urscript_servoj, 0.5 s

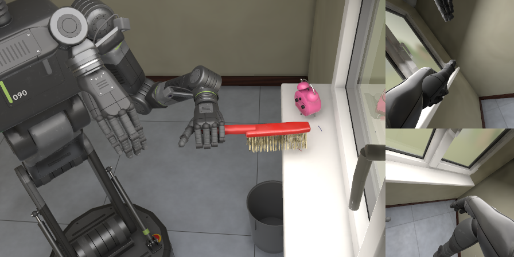R joints 118 7 -89 95 -99 91 -93, 430 73 269, 0 0 -100, 100 0 0, 96, tips 15 -12 123, 21 106 124, 4 106 125, -13 107 122, -28 104 102. L joints 1 13 24 120 73 -68 -43, 435 248 56, 53 -42 -74, -61 42 -67, 0, tips 65 -95 80, 22 -43 66, 5 -39 64, -12 -39 65, -28 -42 70. Torso joints 386. Camera 1033 -142 867, -60 37 -70, 61 79 -10
servoj([2.0649, 0.1275, -1.5492, 1.6510, -1.7209, 1.5853, -1.6211]) # right
rq_move(0) # right
set_thumb([0.015, -0.012, 0.123]) # right
set_index([0.021, 0.106, 0.124]) # right
set_middle([0.004, 0.106, 0.125]) # right
set_ring([-0.013, 0.107, 0.122]) # right
set_little([-0.028, 0.104, 0.102]) # right
servoj([0.0107, 0.2291, 0.4262, 2.0986, 1.2657, -1.1885, -0.7491]) # left
rq_move(255) # left
set_thumb([0.065, -0.095, 0.080]) # left
set_index([0.022, -0.043, 0.066]) # left
set_middle([0.005, -0.039, 0.064]) # left
set_ring([-0.012, -0.039, 0.065]) # left
set_little([-0.028, -0.042, 0.070]) # left
set_torso([0.386])

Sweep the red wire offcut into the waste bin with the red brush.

servoj([2.0659, 0.1260, -1.5485, 1.6511, -1.7203, 1.5862, -1.6196]) # right
servoj([0.0783, 0.2114, 0.2253, 1.9589, 1.0235, -0.9223, -0.6990]) # left
set_thumb([0.064, -0.095, 0.080]) # left
set_index([0.022, -0.044, 0.063]) # left
set_middle([0.006, -0.042, 0.061]) # left
set_ring([-0.012, -0.041, 0.062]) # left
set_little([-0.028, -0.042, 0.068]) # left
